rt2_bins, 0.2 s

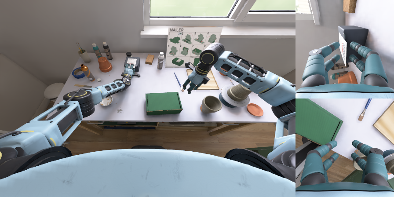R 467 -246 929, 1 0 -100, 57 -82 1, 34, tips 19 -25 131, 19 25 131, -19 25 131, -19 -25 131. L 743 141 828, 97 -8 -24, -24 1 -97, 23, tips 19 20 131, 19 -19 131, -19 -20 131, -19 20 131. Base. Head 1 60. Camera 121 0 1395, 50 1 -86, 1 -100 0

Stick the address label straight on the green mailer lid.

0 128 128 128 128 128 128 177 128 128 128 128 128 128 128 128 128 128 128 128 128 128 128 128 128 128 201 128 128 128 128 128 128 128 128 128 128 128 128 128 128 128 128 128
